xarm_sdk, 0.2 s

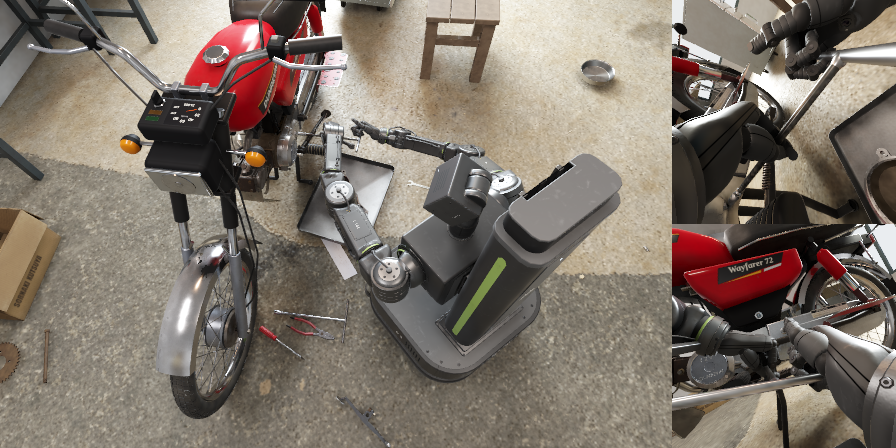R 685 -92 274, 20 97 -12, 89 -13 44, 0, tips 46 84 66, 19 40 48, -1 30 66, -14 28 47, -25 37 45. L 732 -35 252, 27 16 -95, -70 71 -8, 0, tips 10 -44 99, 18 -22 95, 5 -38 50, -8 -36 47, -18 -35 43. Base. Camera -214 489 1551, 42 -22 -88, -58 -81 -7
right.set_servo_cartesian([685.1, -92.1, 273.8, 105.5, -62.7, 154.5])
right.set_gripper_position(0)
right.move_thumb(45.8, 84.0, 65.7)
right.move_index(18.9, 39.8, 48.5)
right.move_middle(-0.7, 29.7, 66.1)
right.move_ring(-14.0, 28.2, 46.8)
right.move_little(-25.2, 37.2, 45.4)
left.set_servo_cartesian([732.2, -35.2, 252.1, -175.1, 18.0, -133.9])
left.set_gripper_position(0)
left.move_thumb(9.9, -43.6, 99.4)
left.move_index(18.1, -22.1, 94.7)
left.move_middle(5.2, -38.4, 50.1)
left.move_ring(-8.3, -36.2, 46.7)
left.move_little(-18.3, -35.2, 42.7)
base.move(0.0, 0.0, 0.0)

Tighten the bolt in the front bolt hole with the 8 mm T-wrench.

right.set_servo_cartesian([679.7, -86.5, 271.0, 88.7, -71.8, 170.8])
right.move_thumb(45.8, 83.9, 65.8)
right.move_index(20.0, 41.2, 46.3)
right.move_middle(4.0, 41.7, 49.6)
right.move_ring(-10.4, 37.2, 40.0)
right.move_little(-24.5, 38.9, 44.0)
left.set_servo_cartesian([734.1, -36.0, 266.6, -175.8, 17.4, -134.1])
left.move_thumb(19.4, -79.4, 71.2)
left.move_index(24.1, -1.3, 71.6)
left.move_middle(5.2, -37.8, 52.2)
left.move_ring(-8.4, -36.4, 47.3)
left.move_little(-18.0, -35.2, 42.7)
base.move(-0.1, 0.0, 0.0)
